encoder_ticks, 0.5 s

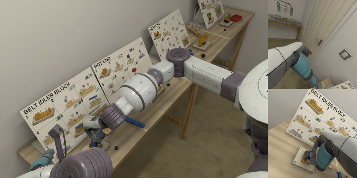R joints 111 32 -93 107 45 -88 94, 756 -35 83, 0 0 -100, 96 -28 0, 0, tips 23 48 131, 28 68 132, 9 56 85. L joints 77 50 -11 129 41 -110 116, 697 343 424, 66 -44 -61, -42 -89 19, 119, tips 21 14 152, 30 -130 154, 6 -130 154. Torso joints 423. Base. Camera 294 543 1017, 31 -69 -65, -91 -41 0
3306,2417,995,3269,2555,1051,3118,0,23,48,131,28,68,132,9,56,85,2928,2621,1923,3512,2516,794,3369,119,21,14,152,30,-130,154,6,-130,154,423,0,0,2048

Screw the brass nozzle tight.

3305,2418,994,3268,2555,1052,3118,9,24,38,133,25,81,136,9,54,93,2929,2620,1922,3511,2515,794,3369,119,21,13,152,30,-130,154,6,-130,154,423,0,0,2048
